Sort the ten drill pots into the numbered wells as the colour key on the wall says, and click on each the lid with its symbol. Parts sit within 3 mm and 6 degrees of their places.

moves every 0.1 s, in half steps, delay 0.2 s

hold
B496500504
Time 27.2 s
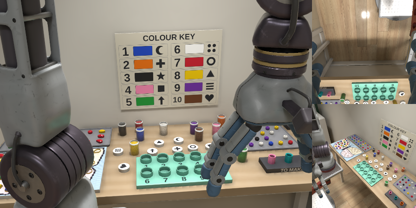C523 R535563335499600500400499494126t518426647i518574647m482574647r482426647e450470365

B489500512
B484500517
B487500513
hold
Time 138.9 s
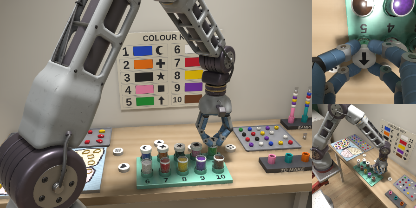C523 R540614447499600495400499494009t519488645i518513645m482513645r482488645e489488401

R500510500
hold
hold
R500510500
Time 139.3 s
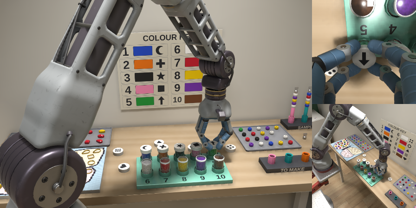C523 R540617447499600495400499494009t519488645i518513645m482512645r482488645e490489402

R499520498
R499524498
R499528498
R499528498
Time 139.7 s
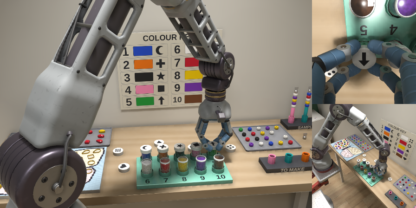C523 R540618447499600496400499494008t519489645i518513645m482512644r482488645e491490403

hold
hold
hold
R499508498t499509496i500485494m500487495r500514494
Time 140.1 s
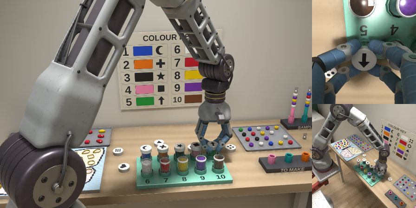C523 R540619447500600496400499493008t520489645i518513645m482511643r482489644e491490403

R499498498t499503499i500495499m500496499r500505499
R500496500t499500500i500500501m500501500r500501500
Rt500499500i500500499r500500499
R502496499i500500499r500500499
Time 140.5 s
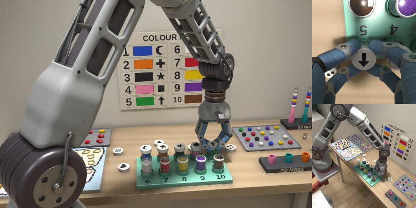C523 R540619447499600496400499494010t521488645i518514646m482511644r482488645e491490403

Rt500499499i500500499m500500499r500500499
R500496500t499497500i500502500m500503500r500498500
Rt498492500i500506500m500509502r500493501
Rt498490501i500508501m500512503r500490502
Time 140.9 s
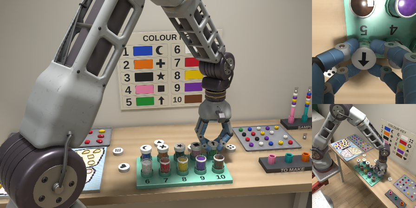C523 R540618447499600496400499494014t521487645i518516645m482512643r482487644e491490403

Rt498490501i500507501m500512503r500489502
Rt499497501i500503501m500505502r500495501
R501490502t500497501i500504501m500504501r500495501
R501476502i500503500r500497500
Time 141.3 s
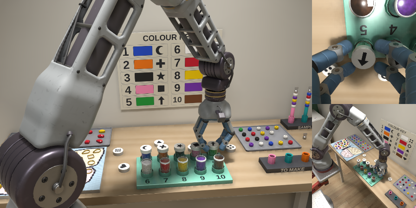C523 R540618447499600495400499494030t519477646i518523646m482523646r482479646e491490403

R514454512502500499500t500498500
R534438527
R553460543503500500500
R566508554503500500500
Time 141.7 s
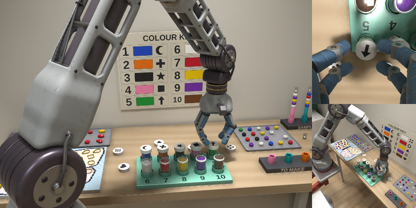C523 R542611449500600496400499494036t519474647i518526647m482526647r482474647e489488401

R563550553503500500500
R551564544504500499500
R537562530
R522550517
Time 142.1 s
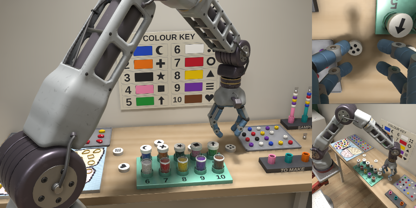C523 R555614459499600498400499494037t518474647i518527646m482526647r482474647e496495407

R510532507
R501512502502500499500
R500502500
hold
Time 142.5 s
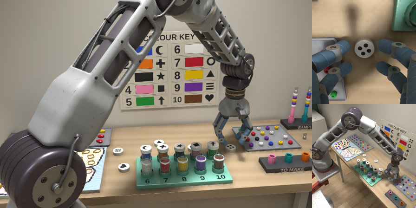C523 R559623463500600499400499494037t518474647i518527646m482526647r482474647e503503412

R500502500m500499500
R500514500t500504500i500496500m500496500r500504500
R500532500t500505500i500495500m500495500r500505500
R497538500m500495500
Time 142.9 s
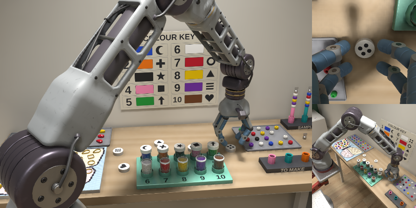C523 R559623463500600500400500494037t518474647i518526646m482526647r482474647e503503412

R497530500t500505500i500495500m500495500r500505500
R500518500t500505500i500495500m500495500r500505500
Rt500505500i500495500m500495500r500505500
Rt500505500i500495500m500495500r500505500
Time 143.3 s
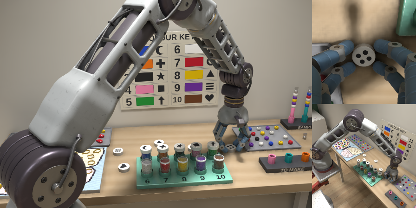C523 R558630462500600499400500494025t519480646i518521646m482520647r482479647e504505414

Rt500505500i500495500m500495500r500505500
Rt500505500i500495500m500495500r500505500
Rt500499500i500499500m500499500r500505500
Rt500503499i500494498m500494498r500505498
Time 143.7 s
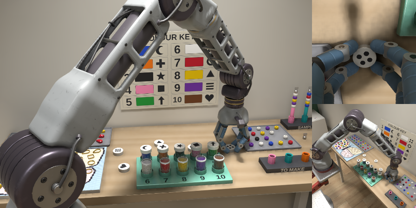C523 R558630462500600500400500493015t519486647i518516647m482517647r482484647e505506414

Rt500508496i500488495m500487495r500510495
Rt500512495i500483493m500482493r500516493
R497486500
R496462498m500486494
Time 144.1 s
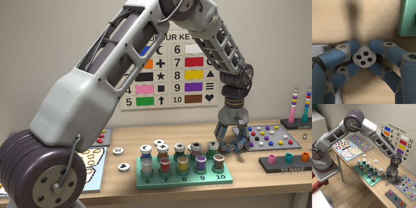C523 R558630462500600500400500494011t519487646i518514646m482514646r482487646e505506414

R481434491
R463416480
R441416469
R424432459
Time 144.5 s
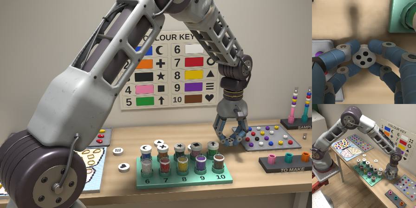C523 R556621461500600500400500494009t519488646i518513646m482513646r482487646e502502411

R410452454
R405466450
R401480448
R401490448
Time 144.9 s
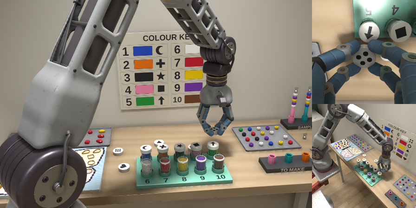C523 R540607453500600500400500494009t519488646i518513646m482513646r482487646e488488401

R400496446
R400502446
R398508447
R400514449
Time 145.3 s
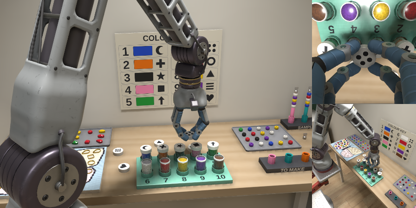C523 R519605442501600500400501494009t519488646i518513646m482513646r482487646e474478391

R405516450t499509496m500488495
R416518454
R433518464
R451516473
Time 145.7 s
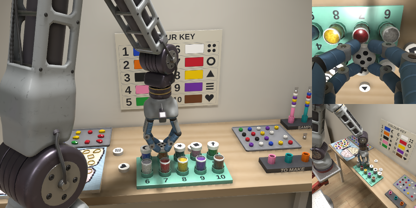C523 R501608432501600500400501494009t520488646i518513646m482513645r482488646e463474383

R471512484
hold
hold
hold
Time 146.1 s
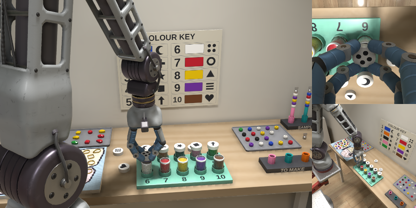C523 R490611426500600500400500494009t520488646i518513646m482513645r482488646e458472379

R500506500503500500500t498513494i501481491m501484493r501519491
R498512501504500502500i501480491m501483493r501520490
R498518501i501480490m501482492r501520490
R501518502i501480490m501482492r501520490
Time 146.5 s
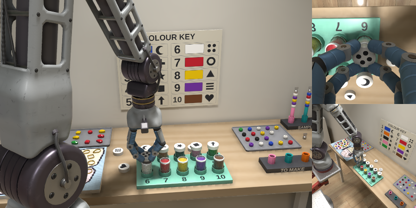C523 R490612426500600501400500494008t519489646i518513646m482513645r482488646e458472379

R500518500
R500516500
R498510501
R500504500
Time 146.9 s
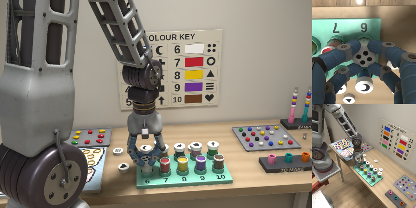C523 R490616426499600501400499494008t519489646i518513645m482512645r482488645e461473382

hold
Ri501480491m501483492r501520490
R500502500i501480491m501483492r501520490
R500510500i501480491m501483492r501520490
R499520498i501480491m501483492r501520490
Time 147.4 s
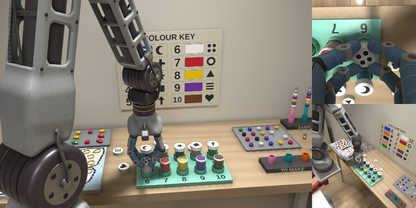C523 R489616426499600501400499494008t519489646i518513645m482512645r482488645e461474383

R499528498i501480491m501483493r501520491
R499530498t499513494m500481491r500519491
R499528498
hold
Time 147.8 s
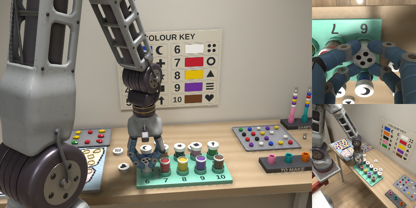C523 R490617426499600502400500494008t519489645i518513645m482512645r482488645e462474385

R498526497
hold
R499520498t499511495i500481492m500483493
R499506498t499505498i500487496m500489497r500511496
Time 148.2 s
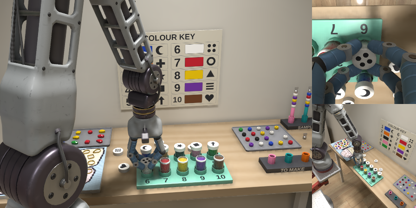C523 R490618426500600501400500494006t520490644i518513644m482511644r482489644e462474385

R499494498t498495501i500499500m500502501r500498500
R500494500t497488502i500509502m500510502r500490502
R500496500t497488502i500510502m500512502r500489502
R500498500t498489501i500511501m500512502r500489502
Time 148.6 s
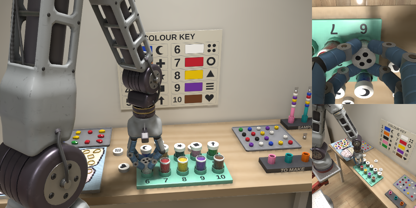C523 R489618426499600501400499493008t521489645i518513645m482511645r482488645e462474385

Rt500495501i500505501m500506501r500494501
Rt500499500i500501500m500501500r500499500
Rt500502500
Rm500499500
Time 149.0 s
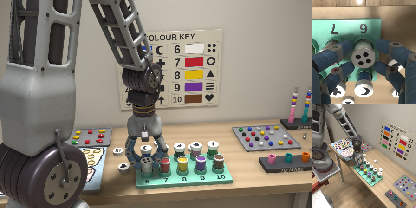C523 R489617426499600501400499494032t518476647i518524647m482523647r482476647e462474384

Rt500501500
R500498500t500498500i500502500m500502500r500499500
R501486502t500496500i500503500m500504500r500497500
R506470505
R521448519i500502500
R537436538
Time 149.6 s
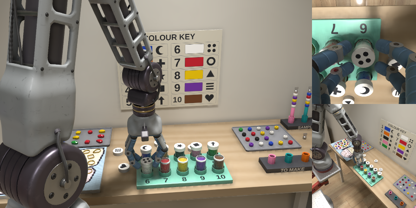C523 R489616426499600501400499494033t518476647i518524647m482524647r482476647e461473383

R554448555
R565470564
R572490569499502498500
R571504572
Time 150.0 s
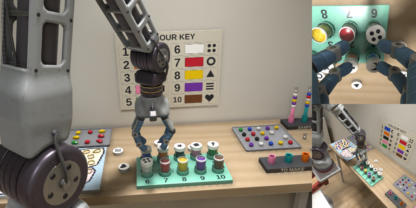C523 R496605433499600501400499493037t518474647i518526647m482527647r482474647e460473380

R570518573
R569528569
R567538566
R561546562
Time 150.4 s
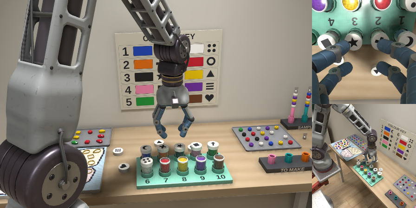C523 R511605448500600501400500494037t518473647i518526647m482527647r482474647e470478392

R552554552499500498500
R541558540
R525552524
R512540513
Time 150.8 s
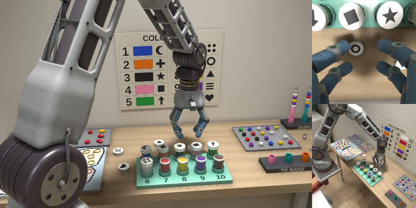C523 R524614461500600500400500494037t518473647i518526647m482527647r482474647e481487406

R503520505
hold
hold
hold
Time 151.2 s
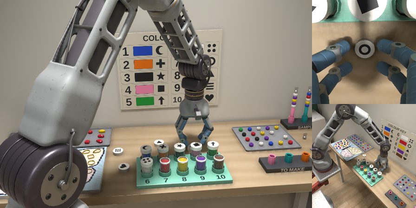C523 R527623464500600500400500494037t518473647i518526647m482527647r482474647e486492412

R500520500t500502500i500498500m500498500r500502500
R498538501t500505500i500494500m500495500r500505500
R498540501t500505500
R500526500t500505500i500494500m500495500r500505500
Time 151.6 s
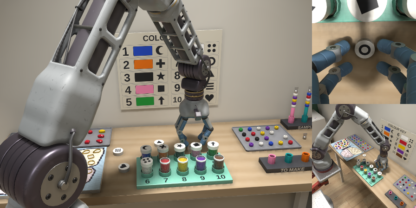C523 R527624464500600500400500494036t518474647i518526647m482526647r482474647e486493412

Rt500505500i500494500m500495500r500505500
R500504500t500505500i500495500m500495500r500505500
Rt500505500i500495500m500495500r500505500
Rt500505500i500495500m500495500r500505500
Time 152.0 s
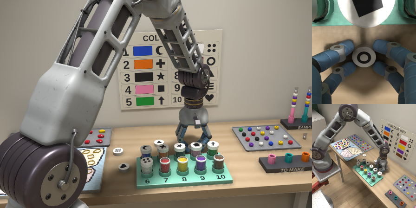C523 R527630464500600500400500494025t518479647i518520647m482522647r482479647e488495415

Rt500505500i500495500m500495500r500505500
Rt501500500i500495500m500499500r500505500
Rt500502499i500497499m500497499r500503499
Rt500507497i500490496m500490496r500509496
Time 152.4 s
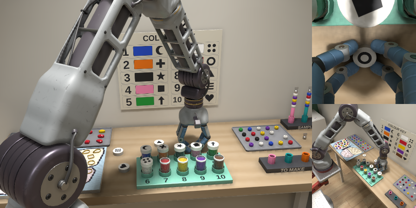C523 R527630464500600500400500494016t518485647i518517647m482517647r482485647e488495415

R500502500t500512495i500485493m500484493r500514493
R499482498t500512495i500483493m500483493r500516493
R497454495i500485494
R492426486
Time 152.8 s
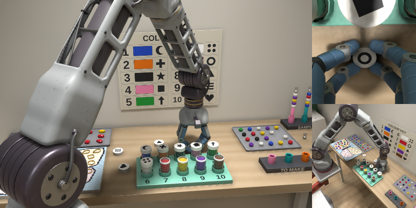C523 R527630464500600500400500494011t519487646i518515646m482514646r482487646e488496415

R484414474
R473416458m500486495
R461430442
R453452428
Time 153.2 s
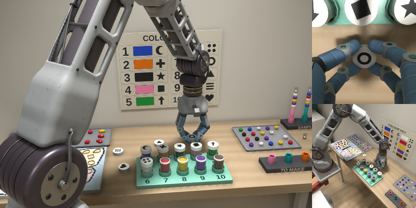C523 R526617461501600500400501494010t519488646i518514645m482513645r482488646e483488407

R447472420
R445492416
R445506416
R450518423
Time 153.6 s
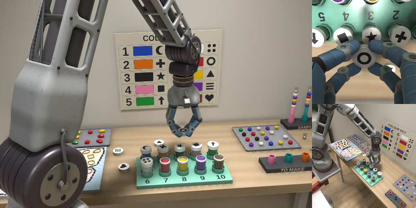C523 R516606448501600500400501494010t519488646i518514645m482513646r482488646e472478393

R457522433
R467522450
R478518466501500502500
R490512485
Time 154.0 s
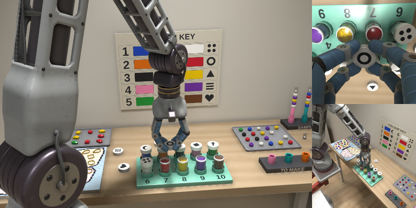C523 R506608432500600500400501494010t519488646i518514645m482513646r482488646e465474383

R497504495
hold
hold
R501508502496500498500t499512495i501483493m501484493r501517492
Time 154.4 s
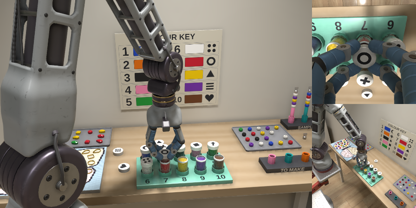C523 R503611427500600501400500494010t519488646i518514645m482513646r482488646e464474382

R498516501495500496500t498514493i501480491m501481491r501520490
R498522501i501480491m501480491r501521490
R500520500i501479491m501480491r501520491
R500518500t499513494i501479491m501480491r501520491
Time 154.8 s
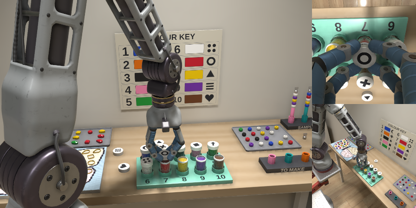C523 R503612427501600499400501494009t519488646i518514645m482513646r482488645e465474384

R500516500i501479491m501480491r501520491
Ri501479491m501480491r501520491
Ri501480491m501480491r501520491
Ri501480491m501480491r501520491
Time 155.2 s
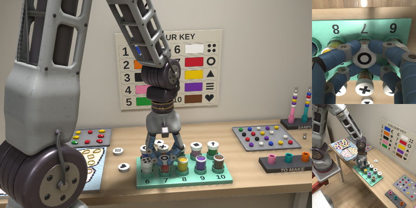C523 R502616427501600499400501494009t519489645i518514646m482513646r482488645e467475386

Ri501480491m501480491r501520491
R500502500i502480490m502480490r502520490
R500510500i502480490m502480490r502520490
R500520500i502480490m502480490r502520490
R499524498t498513494i502480491m502481491r502520490
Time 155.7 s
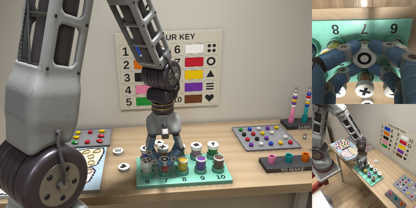C523 R503617427501600499400501494009t519489645i518514646m482513645r482488646e468475387

R499528498i502480492m502482492r502520491
R499526498
hold
hold
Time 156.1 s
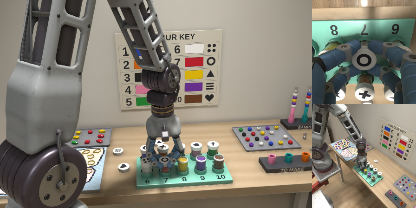C523 R503619427502600499400502494008t520489645i518513645m482511644r482490644e469476388

R499506498t499510496i500484494m500486495r500514494
R499496498t500503499i500494499m500495499r500505499
R499496498t500499500i500499500m500500499r500501500
R502496499i500500499m500501500r500500499
Ri500500499r500500499
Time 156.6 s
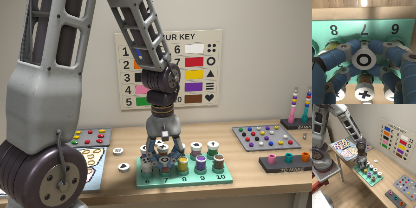C523 R502618427502600499400501494009t520489645i518514646m482511644r482489645e468476388

R500496500t499499499i500500499m500501500r500500499
Rt499497500i500502500m500503500r500498500
Rt498492500i500506500m500508501r500493501
Rt498491500i500508500m500511501r500490501
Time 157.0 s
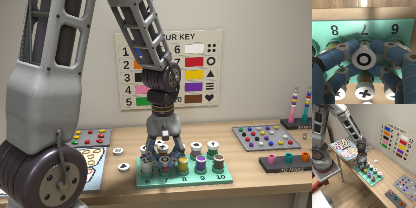C523 R503618427501600499400501494013t521487646i518516646m482512644r482488645e468476388

Rt498491501i500508501m500510502r500489502
Rt499497501i500503501m500504501r500495501
R501490502t500497501i500504501m500504501r500495501
R500476503t500498500
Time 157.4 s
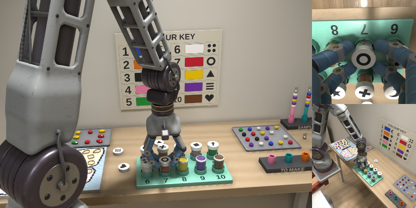C523 R502618427501600499400501494027t519479646i518522646m482520645r482481646e468476387

R498458521i500502500r500497500
R495442545m500502500
R494450571t500499500
R492474589501500502500
